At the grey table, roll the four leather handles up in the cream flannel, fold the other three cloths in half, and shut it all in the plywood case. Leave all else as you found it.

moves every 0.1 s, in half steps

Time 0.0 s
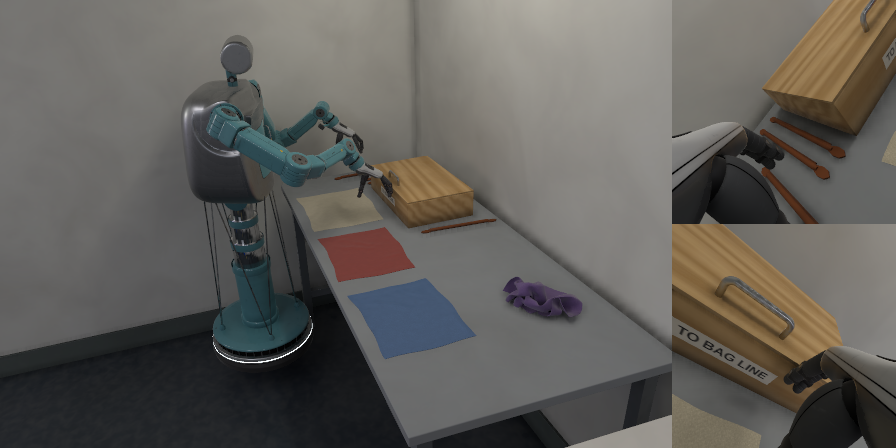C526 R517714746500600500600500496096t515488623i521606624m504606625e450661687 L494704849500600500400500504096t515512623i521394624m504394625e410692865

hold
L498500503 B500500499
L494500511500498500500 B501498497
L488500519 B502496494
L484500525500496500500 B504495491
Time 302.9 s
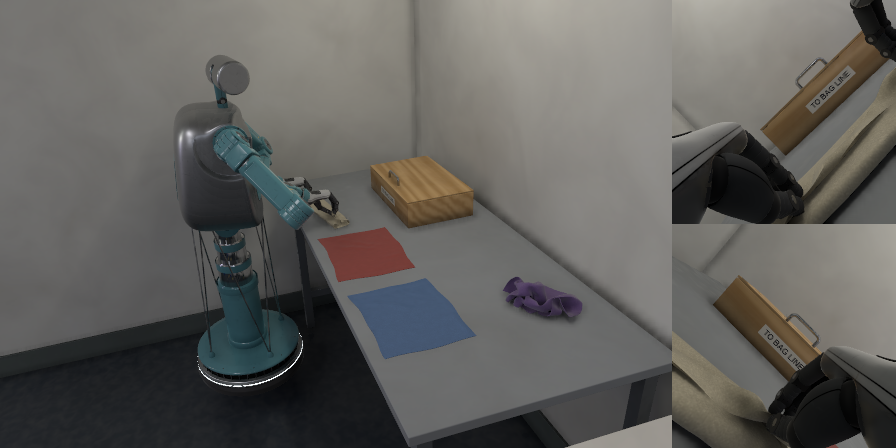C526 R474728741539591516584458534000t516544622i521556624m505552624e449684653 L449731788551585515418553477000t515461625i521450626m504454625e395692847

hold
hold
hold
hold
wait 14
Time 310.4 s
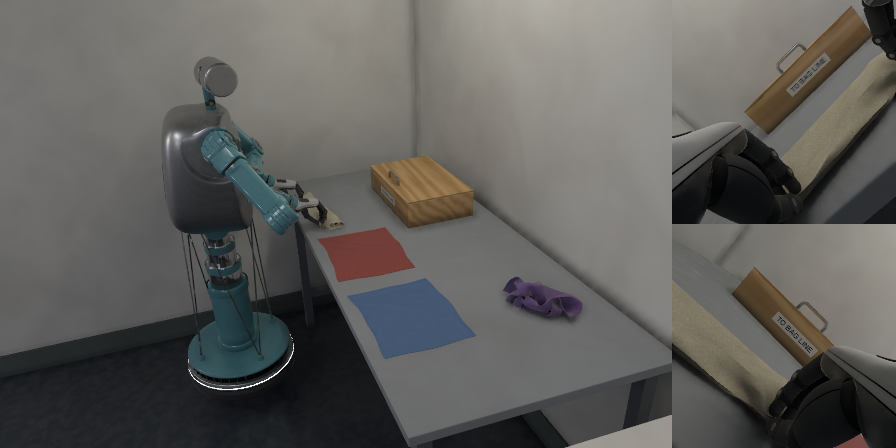C526 R460734735532594513587465535007t515537623i521559625m504559624e437685649 L437733782533594510410535474004t515462623i521442625m504444625e385692843

R498498499496500512500m500506501 L499498502497500510500t500512501i499489500
R497498500t500496500m500502500 L500498500498500506500t500505501i500498500m500496500
Lt500501500
Rt500501500 Lt500499500i500502500
R500500500 Lm500501500
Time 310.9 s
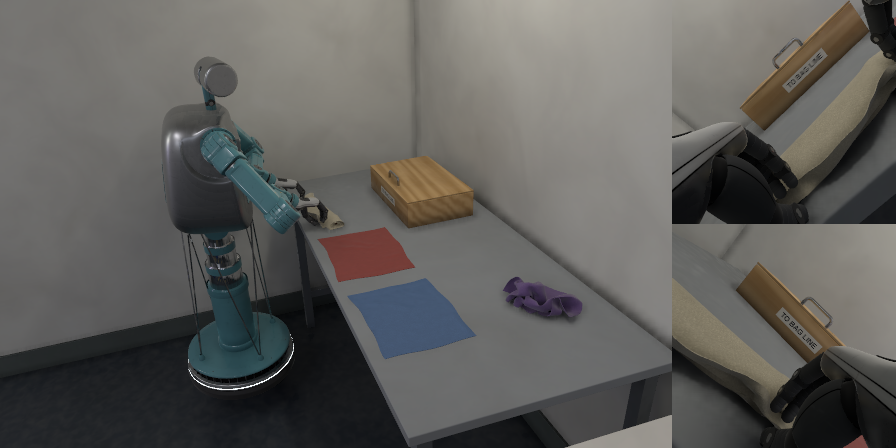C526 R460733735529595512588469536017t515531624i521563625m504563625e438685649 L437733782530595508409531474017t515469624i521438625m504437625e385691844

hold
hold
hold
L502502501
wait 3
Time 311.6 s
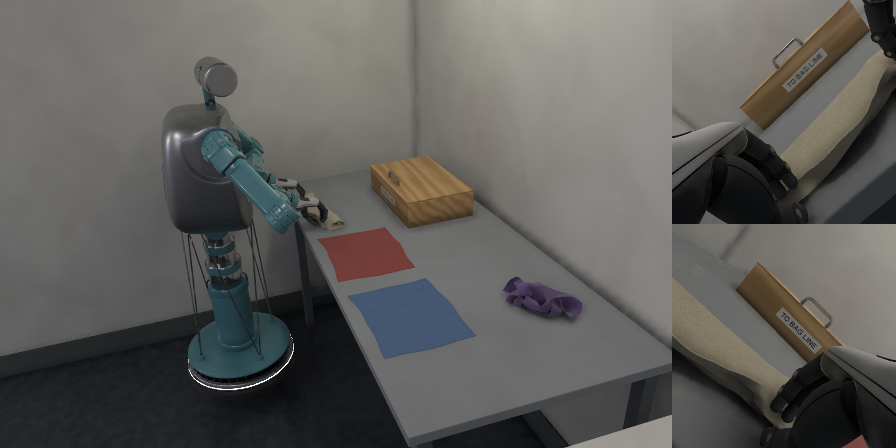C526 R460734735529595512588469535016t515531624i521563625m504563625e438685649 L437733783530595508409531474016t515469624i521438625m504438625e385691844

R500494500498500506500 L502494501498500506500e510492503
R500486500496500512500 L502486501498500513500
R505478504494500515500e524480508 L508480503495500516500
R508476506492500517500 L510476503494500518500
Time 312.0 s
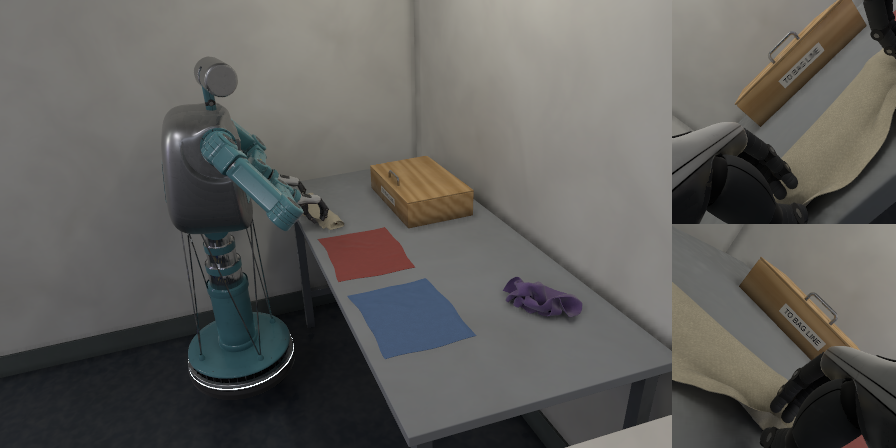C526 R460730735520598509591478536016t515531624i521563625m504563625e441682649 L438730783521598506406522473016t515469624i521438625m504438625e388689845

R511474508492500517500 L513476502495500516500
R512476507494500515500 L513478502496500515500
R511480506496500512500 L510482503496500512500
R506488505497500508500 L508488503497500508500
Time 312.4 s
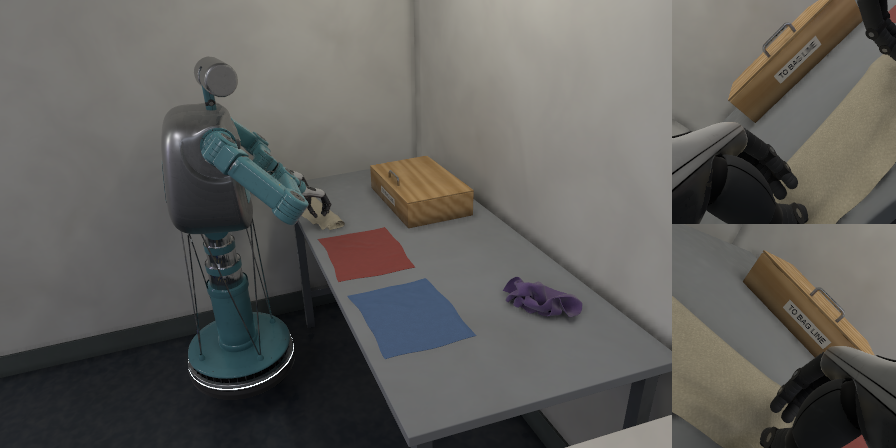C526 R462726737510599505592489537016t515531624i521563625m504563625e445679652 L440726783511599503405511473016t515469624i521438625m504438625e391686846

R503494502 L503494502499500504500
hold
hold
R503500502499500502500t500497500i500503500m500503500 L504500501t500502500i500497500m500497500
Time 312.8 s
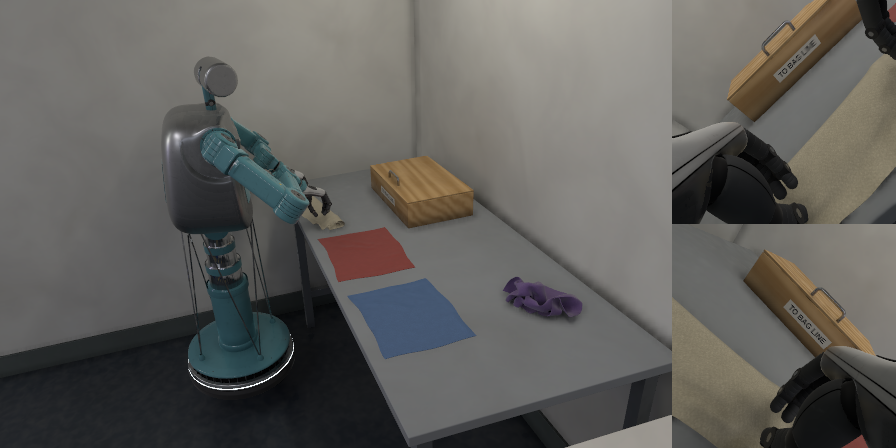C526 R462725737510599504592490537016t515531624i521563625m504563625e446678652 L440726783510599503404510473016t515469624i521438625m504438625e391685846

R506498505t500491500i500508500m500508500 L509498502499498502500t500508500i500492500m500492500
R508496506499498502500t500486500i500514500m500513500 L512496504499496502500t500513500i500487500m500487500
R510496507500498503500t500483500i500517500m500517500 L512496504500494503500t500517500i500484500m500484500
R511496508500498503500t500482500i500518500m500518500 L515496504500494503500t500518500i500482500m500482500
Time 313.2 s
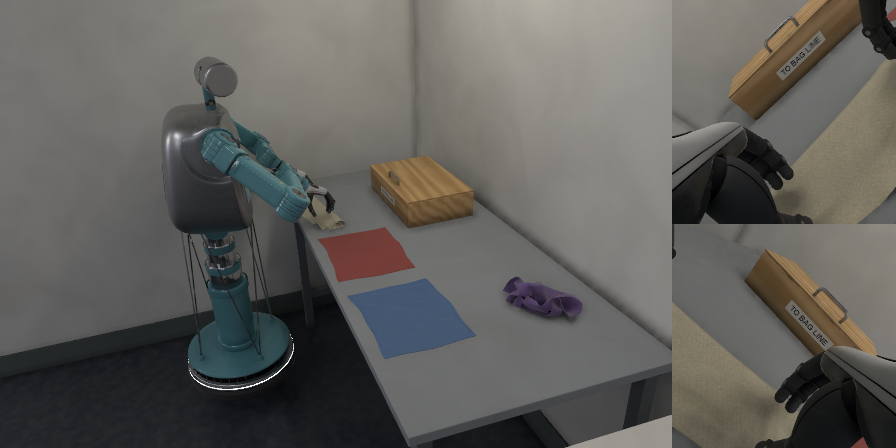C526 R464725738508600504592491538048t515516624i521579625m504579625e447678653 L442725784508600503405508469046t515483625i521423625m504422625e392685846

R511496508499498502500t500483500i500516500m500517500 L516496502498494503500t500518500i500482500m500482500
R511496508498498503500t500488500i500511500 L515496504498494503500i500488500
R511496508 L514496505
R511496508500498503500 L515496504500496503500
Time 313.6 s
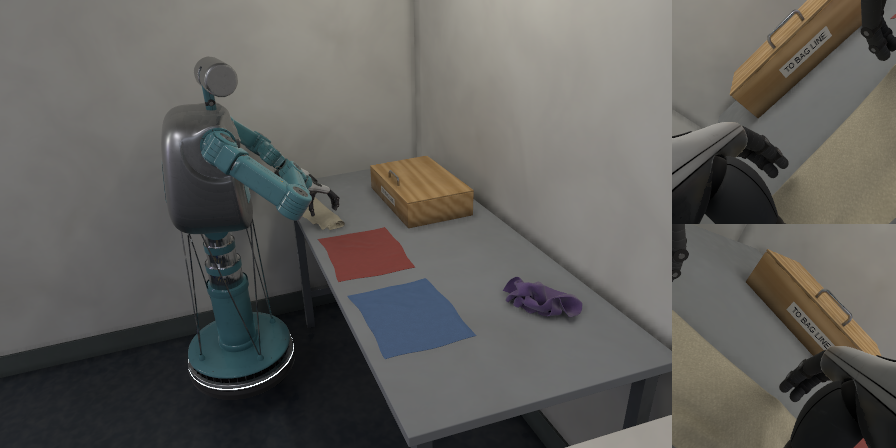C526 R466724740506600503592494539075t515502624i521592626m504592625e448677655 L445724785506600502406506466075t515498625i521408625m504408625e394685845

R511496508500498503500 L515496504500494503500e512492497
R511498508498498503500 L515498504498494503500e512492497
R511498508 L514498505498494503500
R511500508499498502500 L514500505499494502500
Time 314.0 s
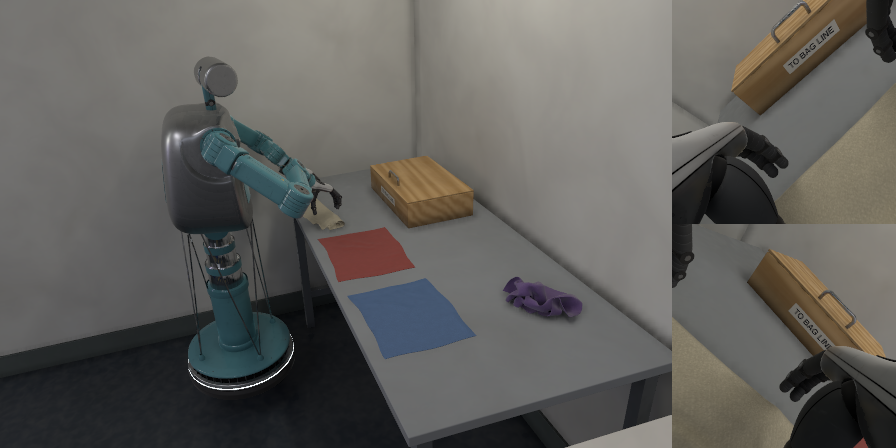C526 R469724742504600502591496541076t515501624i521592625m504592625e449676657 L448724786503600501408504462076t515499625i521408625m504407625e396684844

R511500508500498503500 L515500504499496502500
R511506508499498504500 L513506502500496503500
R511508506 L512510504500496503500
R509508504 L508508503499496502500
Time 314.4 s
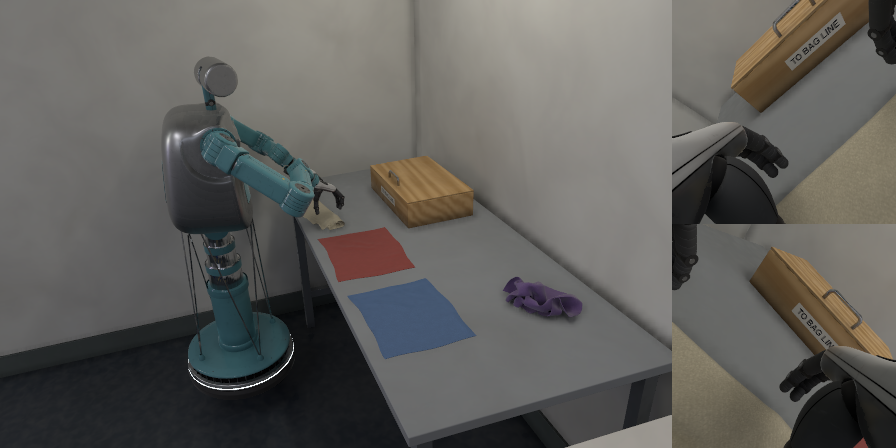C526 R471725743502600501591498542076t515501624i521592625m504592625e450676658 L451725787502600501409502459076t515499625i521408625m504407625e397684843

R505506504500498500500 L506504502
L503502500500498500500
hold
hold
hold
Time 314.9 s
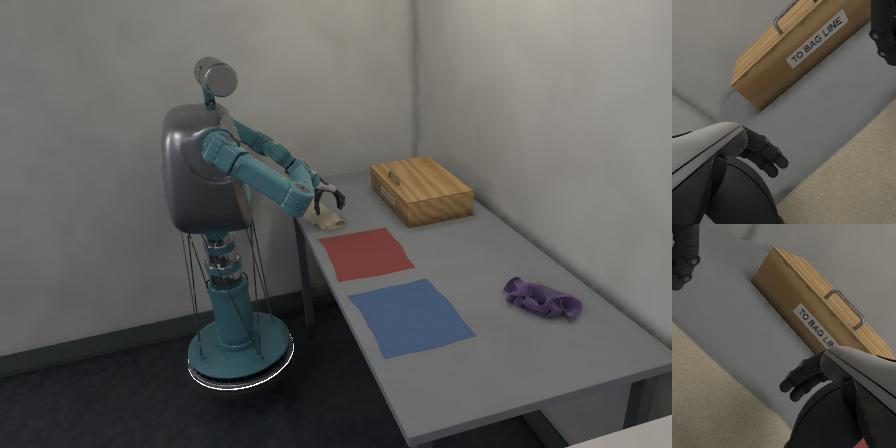C526 R471725743502600501591498542076t515501624i521592625m504592625e450676658 L451725787501600501409502458076t515499625i521408625m504407625e398684843

R500506500 L500508500
R500516500 L500516500
R500524500e499504502 L500522500
R500526500 L500526500
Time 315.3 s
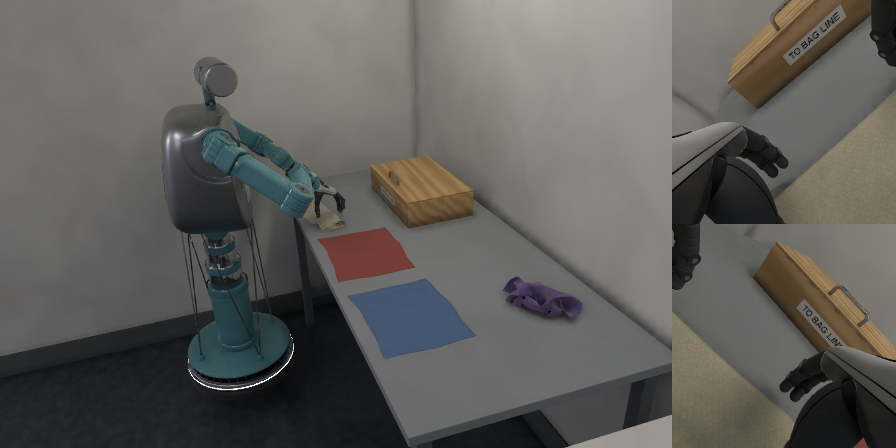C526 R471729743502600501591498542076t515501624i521592625m504592625e450676659 L451729787502600501409502458076t515499625i521408625m504407625e397685842

R500520500 L500522500
R500514500 L500514500
L500506500
R500502500
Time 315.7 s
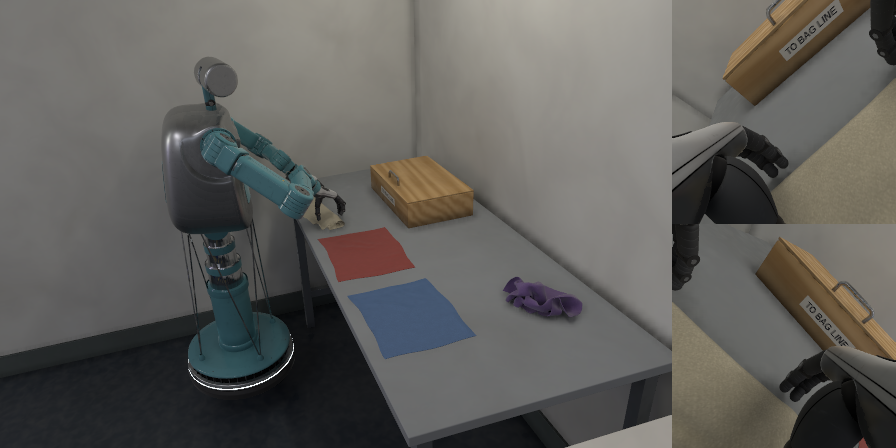C526 R471731743502600501591498542076t515501624i521592625m504592625e449677659 L451732787502600501409502458076t515499625i521408625m504407625e396686842

L500500500
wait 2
R500504500499500502500 L500504500
R502510501 L502508501499500502500
R502514501499500502500 L502514501498500503500
R503514500498500503500 L503516500
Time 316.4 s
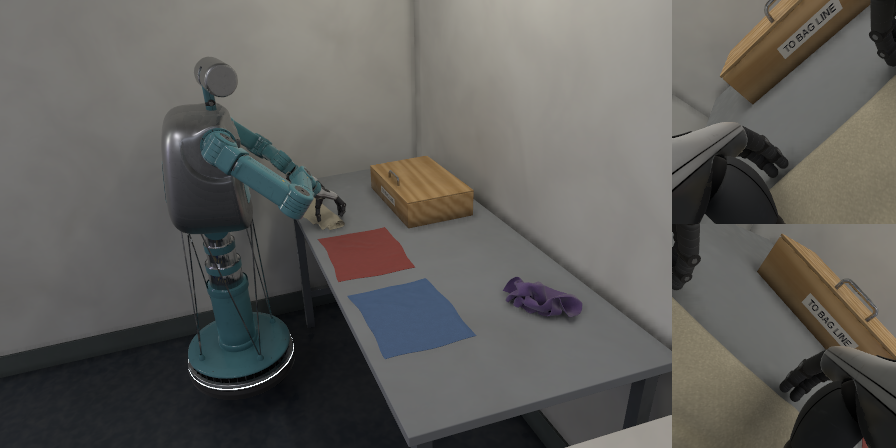C526 R471733744501600500591499542076t515501624i521592625m504592625e449678659 L452733787500600500409500458076t515499625i521408625m504407625e395687842

R503512500 L502512501499500502500
R502508501500500503500 L502508501
hold
hold
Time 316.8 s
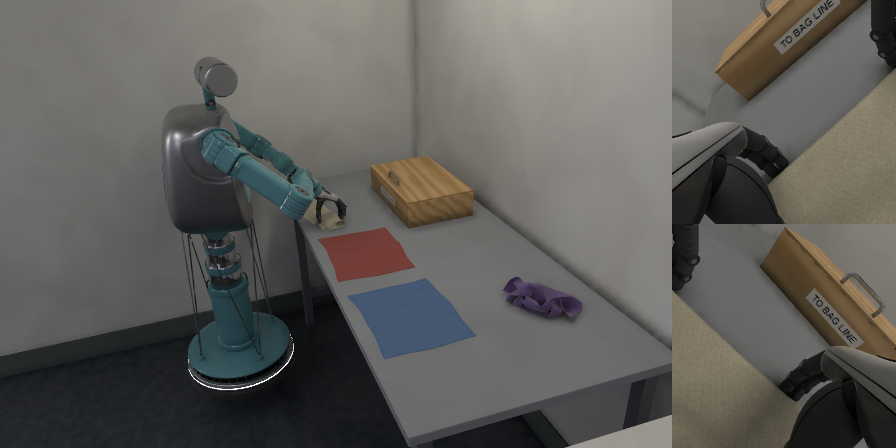C526 R472735744499600500591501542076t515501624i521592625m504592625e449678660 L452735787500600499409499458076t515499625i521408625m504407625e395687842

hold
Rt500506500i500495500m500495500 Lt500496500i500505500m500505500
hold
Rm500495500 Lt500496500i500505500m500505500
Rt500505500i500495500m500495500 Lt500496500i500505500m500505500
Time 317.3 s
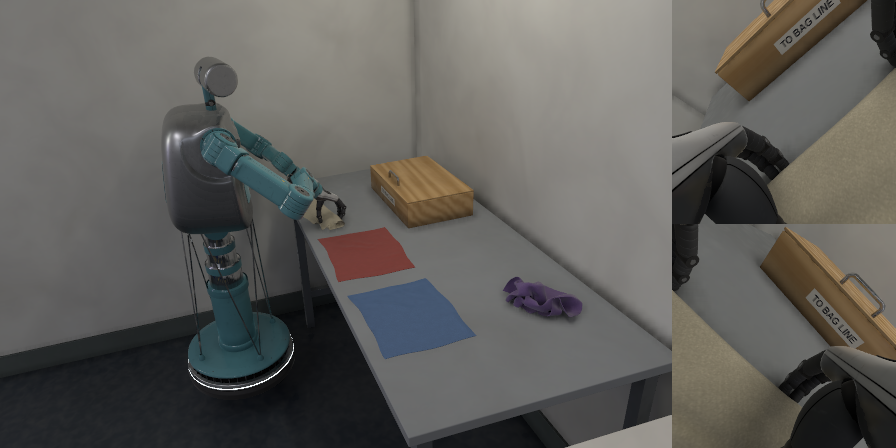C526 R472735744499600500591501542066t515506624i521588625m504587625e449678660 L452735787500600499409499458067t515495624i521413625m504413625e395687842

Rt500505500i500495500m500495500 Lt500496500i500505500m500505500
Rt500505500i500495500m500495500 Lt500496500i500505500m500505500
Rt500505500i500495500m500495500 Lt500496500i500505500m500505500
Rt500504500i500495500m500495500 Lt500496500i500505500m500505500
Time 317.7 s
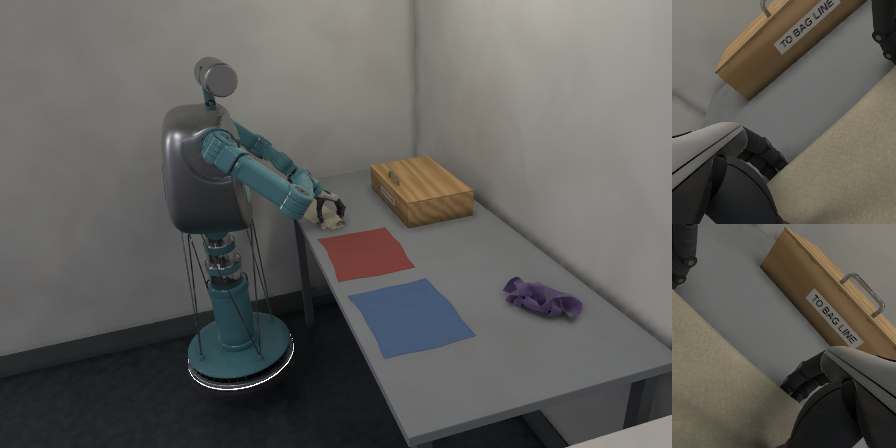C526 R472735744499600500591501542055t515511624i521582626m504581625e449678660 L452735787500600499409499458057t515491624i521419625m504419625e395687842

Rt500504500i500495500m500495500 Lt500496500i500505500m500505500
Rt500504500i500495500m500495500 Lt500496500i500505500m500505500
Rt500505500i500495500m500495500 Lt500495500i500505500m500505500
Ri500495500m500495500 Lt500495500i500505500m500505500
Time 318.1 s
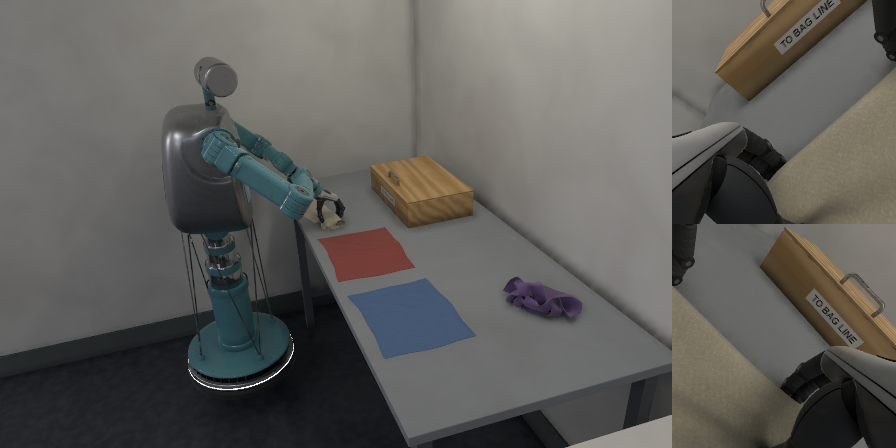C526 R472735744499600500591501542049t515513624i521577626m504577625e449678660 L452735787500600499409499458048t515487624i521425625m504425626e395687842

Rt500505500i500495500m500495500 Lt500495500i500505500m500505500
Rt500501500i500494500m500495500 Lt500495500i500505500m500506500
R500502500t500501500i500494500m500494500 Lt500495500i500505500m500506500
Ri500493500 Li500506500m500506500
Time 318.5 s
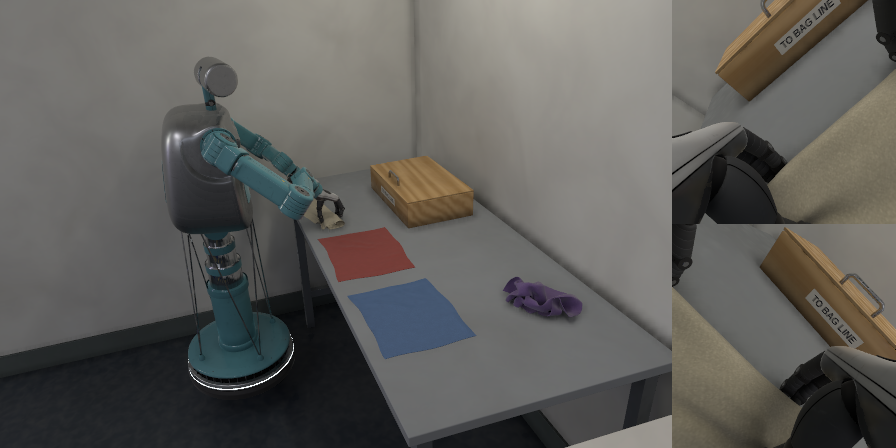C526 R472735744499600500591501542047t515510625i521573626m504573626e449678660 L452735787500600499409499458043t515487625i521429626m504429626e395687842

Rt500502500i500493500m500494500 Lt500499500i500507500m500507500
Rt500502500i500492499m500493499 Li500504499m500504499
Ri500492499m500493499 Lt500492499i500505498m500503498
Rt500502500i500492499m500493499 Lt500485498i500508498m500504498
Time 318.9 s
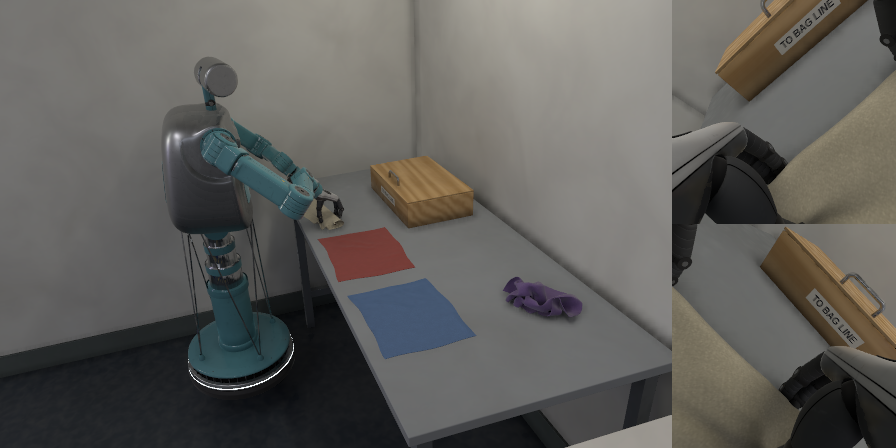C526 R472735744499600500591501542045t515508625i521566626m504569626e449678660 L452735787500600499409499458042t515488625i521431625m504431626e395687842

Rt500502500m500493500 Lt501481498i500510498m500505498
Rt500502500i500493500m500499500
Rt500502500i500494500m500500499 L500502500
Ri500493500
